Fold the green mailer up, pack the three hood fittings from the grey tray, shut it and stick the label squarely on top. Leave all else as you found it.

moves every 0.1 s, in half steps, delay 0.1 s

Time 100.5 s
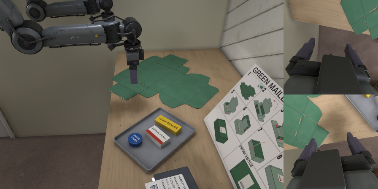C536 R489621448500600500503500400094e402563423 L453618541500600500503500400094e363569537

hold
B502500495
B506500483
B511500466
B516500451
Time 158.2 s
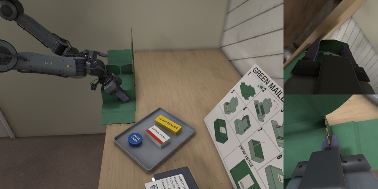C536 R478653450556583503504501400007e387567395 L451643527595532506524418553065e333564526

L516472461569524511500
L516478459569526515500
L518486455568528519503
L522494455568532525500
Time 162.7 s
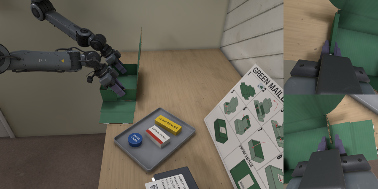C536 R473640450557582500499501400026e382566387 L473649510558582500499500400013e366570545

R452468453510514497497
R437500442528540490500
R423526441544560483510 L497504501500500500507
R422536443554566479500e398492485 L497508501
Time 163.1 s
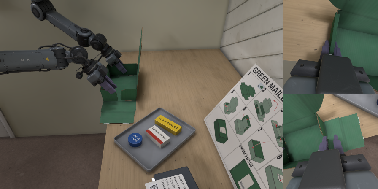C536 R461636439561579500480516403020e367563378 L474649510558582500499500400013e366570545

R431540442560566475516e403488493 L500514500
R434544443565564472500e412488505 L500520500
R440548452568560471512 L497528501
R452550459570558472500 L497530501
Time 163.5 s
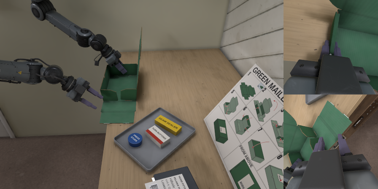C536 R446645427576565501447562442049e347561380 L474651510558581499499500400014e366570544

R469552475573554473506 L497534501
R488558487577550475500 L497536501
R500562496579544476503 L497536501
R510562497581542476500
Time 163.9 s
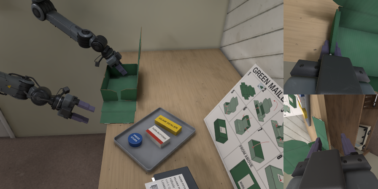C536 R440658422588548500452587508064e344565397 L474652510556583500499500400014e367570543

R520554499577536479500
R535538503565528483500
R544522503546518488500
R542510502528510494500
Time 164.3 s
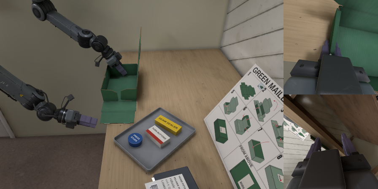C536 R447668423594533499474574563064e359570414 L474652510555583500499500400014e367570543

R529504499514504497500
R512502498504502500500
hold
R499500497
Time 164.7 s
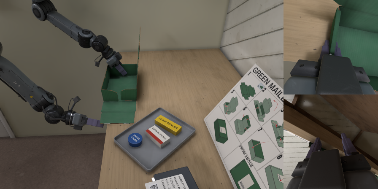C536 R452669424595531499478567571064e363570416 L474652510555583500499500400014e368570543

hold
hold
R501480498 L499524502500500494490
R503458497e436492476 L499516502
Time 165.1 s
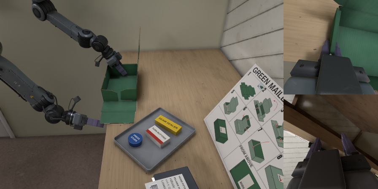C536 R452668423595531499478568570064e361570415 L473652510555584500499500400014e367570543

R508446497e432488475 L500514500
R515438500 L500514500
R515436510498498499500
R511438522494496500500 L501514498501502492500
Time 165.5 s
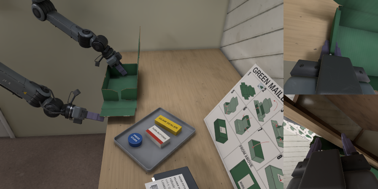C536 R454656424595532499478568570063e347568409 L473652510555584500500500400013e367570543

R511442532487496499500
R510446539479494498500
R511454541457484500500
R512464539434476504503
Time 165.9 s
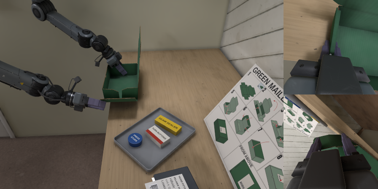C536 R456644431595532499475577559064e342566408 L474652511555584501501500400013e368570543

R516470541426472507500e515502478 L500514496
R517476544425470511504e523506479
R519484544425470515500e529508486
R520492547427468520504
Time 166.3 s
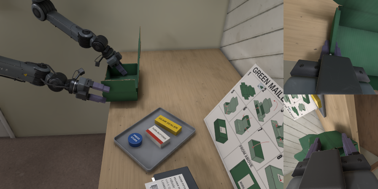C536 R459637440592539500461592503068e346567404 L474652510555584500500500400013e368570543

R528498542431464526500
R536502534436462530500
R539506531441458534500
R538512528442454537491
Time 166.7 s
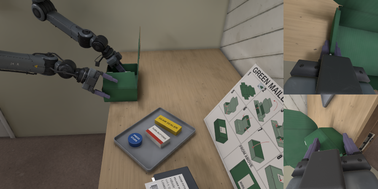C536 R467636449582557500452570447072e358569403 L474652510555584500500501400013e368570543

R533514520443450533500e581504487
R529516514445446530483e581498481
R527518509446444526500
R526520504452442522477
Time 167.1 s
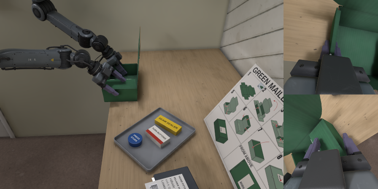C536 R474639453566575501469528409063e375569400 L474652510555584500500500400013e368570543

R520532499463452517500
R515544495474466511496
R508548497487482506500
R500544494495494502482
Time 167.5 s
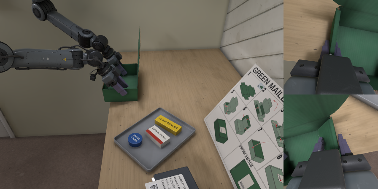C536 R478646454557582500498501400044e384568399 L474652510555584500500500400013e368570543

R496528490
R496510490502500501467
R495504485
R496500483
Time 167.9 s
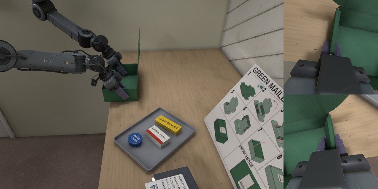C536 R479650452557582502500503400026e383568399 L474652510555584500500500400013e368570543

R498498484
R499500487
hold
R500502494494502500500
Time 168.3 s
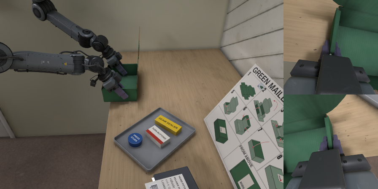C536 R478649451557582503500503400017e382568398 L474652510555584500499500400013e368570543

hold
hold
R500512494496502500510
R500522494496502500505
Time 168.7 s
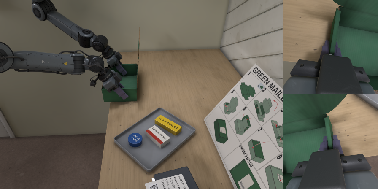C536 R478649451557582502500502400017e383568398 L474652510555584500499500400013e368570543

R499524493
R501520496498502499490
R503506499499502497473
R503502499
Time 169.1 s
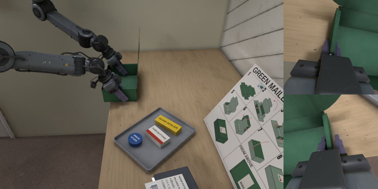C536 R478651451556583501500501400020e383568399 L474652510555584500499500400013e368570543

R501496492499502497500
R501490492
hold
R503494497
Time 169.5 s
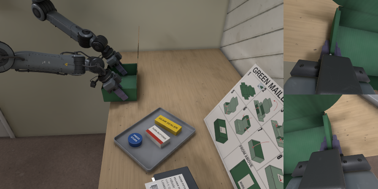C536 R478651450556583501500501400014e383568398 L474652510556583500499500400013e367570543

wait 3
R501496496501502498506
hold
R501504496
R503512497
R501516498
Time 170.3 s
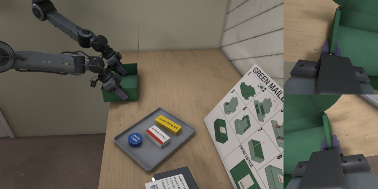C536 R478651450556583501500501400014e383568399 L474652510556583500499500400013e368570543

R501520498 L498516499500500494507
R499526497 L496524499
R499532497 L496530499
L496532500
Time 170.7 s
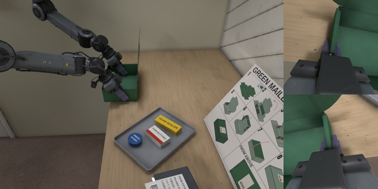C536 R478652450556583501499501400014e383568400 L474652510555584500499501400013e368570543

L496532500
hold
hold
hold
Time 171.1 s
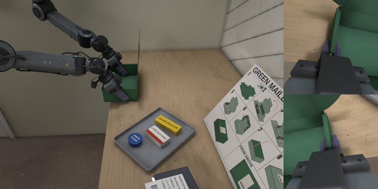C536 R478652450555583501499501400014e383568400 L474652510555583500500500400014e368570543

R499512497500500496490e508500497
R499496497
R499494497
R501494498
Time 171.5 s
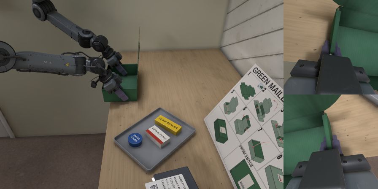C536 R478652450555583501499501400014e384568398 L474652510555583500499500400014e368570543

R501496498500500496500
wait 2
R501500498500500496506
R501502498
R501510498
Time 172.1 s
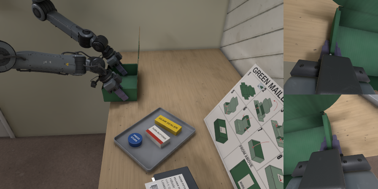C536 R478651450555583500500501400013e384568398 L474652510555583500499500400014e368570543

R499516497
R499524497
R499532497
R499534497
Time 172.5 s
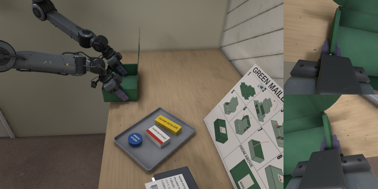C536 R478652450556583501500501400014e384568399 L474652510555584500500500400014e368570543

hold
hold
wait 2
R499512497500500496490
R499496497
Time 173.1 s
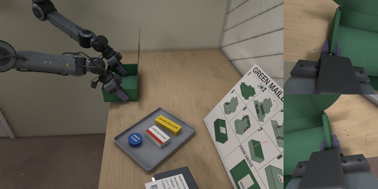C536 R478652450555583501500501400014e384568399 L474652510555584500500500400014e368570543

R499492497
hold
R501498498500500496500
hold
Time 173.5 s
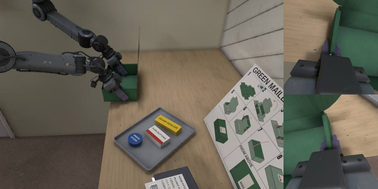C536 R478651450555583500499501400013e384568399 L474652510555583500499500400014e368570543

hold
R501500498500500496506
R501504498
R499510497
R499516497
R499524497
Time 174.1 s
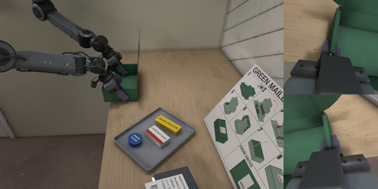C536 R478652450555584501500501400014e384568399 L474652510555584500500500400014e368570543

R499534497
R497536497
hold
R497534497
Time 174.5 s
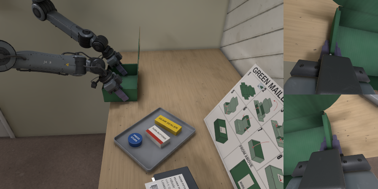C536 R478652450555583501500501400014e384568399 L474652510555584500500500400014e368570543

hold
hold
R499512493500500496490
R498492488
R500488489498498495500
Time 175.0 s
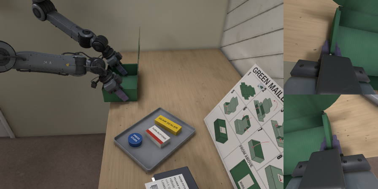C536 R478651450555583501500501400014e383568398 L474652510555583500499500400014e368571543

R502494490500498496504
R502502490
R502506490501500496504
R500512489
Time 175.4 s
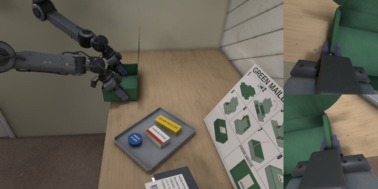C536 R478651450555583501500501400013e383568398 L474652510555584500499500400014e368570543

R500516489
R500524489
R500530489
R498532488
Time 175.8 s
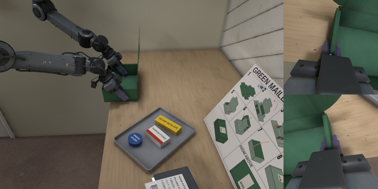C536 R478652450556583501500502400014e383568399 L474652510555584500500500400014e368570543

hold
hold
R498514488490500498490
R499500491482500497500
R500494489478500495500
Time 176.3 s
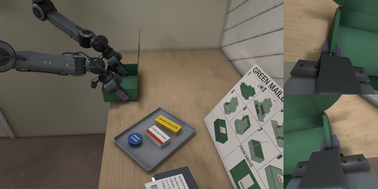C536 R478652450556583499501498400014e384568399 L474652510555584500500500400014e368570543

R499492491480502496500
R499496491484502496500
hold
hold
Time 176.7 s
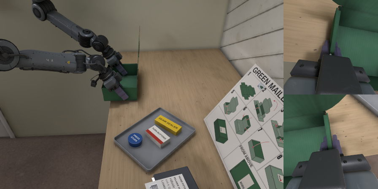C536 R478650450556583493502490400015e386568400 L474652510555584499499499400014e368570543

hold
hold
R501508492
R501514492493502497504
R499518491
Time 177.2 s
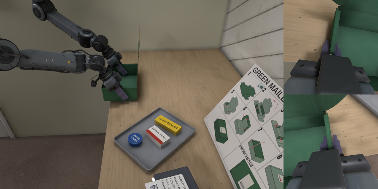C536 R478651450556583493502490401016e386568400 L474652510555584500499500400014e368570543

R500522489e515498510
R500526489491502496504
R500534489
R498534488
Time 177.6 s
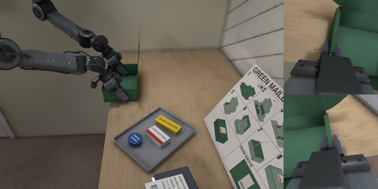C536 R478652449556583492501489401017e387567401 L474652510555584500499500400014e368570543

R498534488493502497490
hold
hold
hold
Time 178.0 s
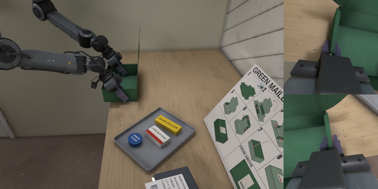C536 R478652449556583492501490401017e387568401 L474652510555584500499500400014e368570543

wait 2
R497534486 L496532499
R494534483 L495532496499502491500 B502500503
R490534477493504497500 L493532491499504493500 B503500506
R485534472493506497500 L491532485501506492500 B505499509
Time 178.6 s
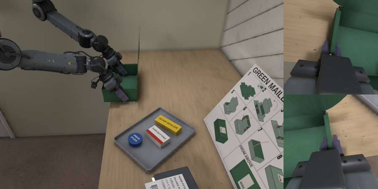C536 R478652449555583493501490400016e387568400 L474652510555584499499500400014e368570543

R480534468491506496500 L488532482501506492500 B507499512
R476532462491506496500 L486532477501508492500 B508499514
R473532459491508496500 L485532472501508492500 B509499516
R470532456491508496500 L484532470499508491500 B510499519
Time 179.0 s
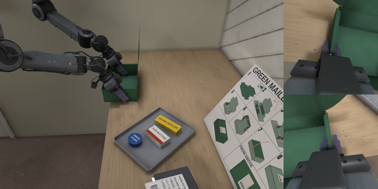C536 R478652449555583493501491400016e390568397 L474652510555584500499501400014e367570542

R467532454491510496500 L483532467499510493500e501500498 B511499520
R467532452491510496500 L481532467501510492500e503500499 B511499521
R466532452491510496500 L482532465501510492500 B512499522
R464532451491510496500 L482532465499510493500 B512500522
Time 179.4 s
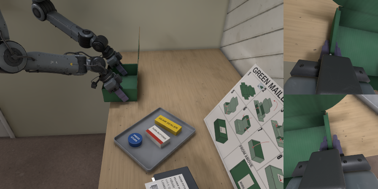C536 R478652449555583493501491400016e395567394 L474652510555584500499500400014e367570542

R466532452491510496500 L481532467499510491500 B512500522
R465532453491510496500 L481532467501510492500 B511499521
R468532457491508496504 L482532471501510492500 B511499520
R469532459491508496500e496500499 L483532472501508492500 B510499519
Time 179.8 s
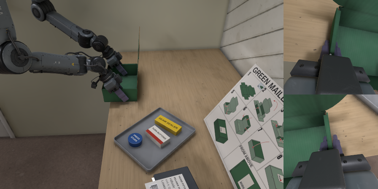C536 R478652449555583493501491400016e401566391 L474652510555584500499500400014e367570541

R472532463491508496500e498502499 L484532474501508492500 B509499517
R475532466491506496500 L485532479501506492500 B508499515
R480532470491506494500 L485532483499506491500 B507499512
R484532474 L488532487 B505500509
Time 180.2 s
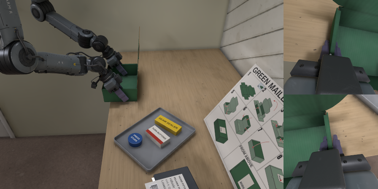C536 R478652449555583493501490400017e405566389 L474652510555584500499500400014e367571541

R489532480493504495500 L490532492501504492500 B504500506
R493532484 B502500503
hold
L495532502
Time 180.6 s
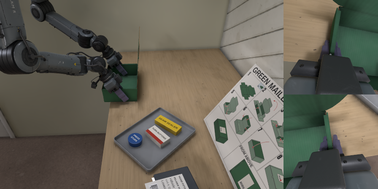C536 R478652449555583493501490400017e407565388 L474652510555584500499500400014e367571541

hold
hold
R497480507515500500490 L496484499500500500490
R498462514528500500500 L500468500
R513472512518498499493 L513476499
